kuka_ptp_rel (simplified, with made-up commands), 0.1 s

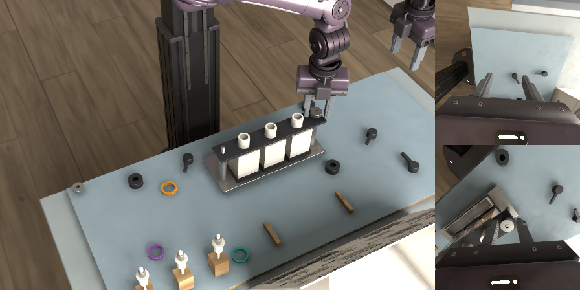R joints 106 -6 -115 86 -64 18 -147, 430 86 987, -1 0 -100, 51 86 0, 36. L joints 130 63 -132 114 -78 13 45, 429 323 1061, 0 0 -100, 100 -1 0, 60. Torso joints 808. Base. Camera 1178 -545 1933, -60 30 -74, 45 89 -1

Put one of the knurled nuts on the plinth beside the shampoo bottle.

R: PTP_REL {A1 0.01, A2 0.07, A3 0.01, A4 0.08, A5 0.01, A6 -0.04, A7 0.01}
R: GRIP(39.7)
L: PTP_REL {A1 0.00, A2 -0.03, A3 0.02, A4 0.05, A5 -0.01, A6 0.00, A7 0.07}
